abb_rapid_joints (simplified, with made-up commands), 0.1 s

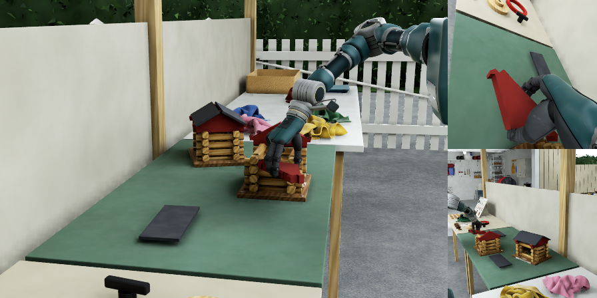R joints 99 66 -125 120 74 -28 7, 444 -150 120, -1 1 -100, 61 79 0, 72, tips 15 4 125, 24 93 126, 6 89 126, -10 42 56, -22 42 51. Torso joints 744. Base. Camera 299 1320 524, 20 -95 -23, -98 -21 -1
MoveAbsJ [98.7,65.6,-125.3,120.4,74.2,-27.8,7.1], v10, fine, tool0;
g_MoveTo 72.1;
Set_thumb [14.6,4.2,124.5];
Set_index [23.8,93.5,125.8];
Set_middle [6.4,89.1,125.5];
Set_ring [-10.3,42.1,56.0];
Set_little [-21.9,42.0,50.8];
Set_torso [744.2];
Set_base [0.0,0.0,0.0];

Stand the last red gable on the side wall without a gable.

MoveAbsJ [93.4,68.6,-116.7,126.0,53.5,-38.4,38.8], v400, fine, tool0;
g_MoveTo 57.6;
Set_thumb [15.2,25.3,123.5];
Set_index [22.6,83.1,126.4];
Set_middle [6.3,78.5,124.5];
Set_ring [-10.6,42.4,55.7];
Set_little [-21.6,42.0,50.7];
Set_base [0.0,-0.1,0.0];
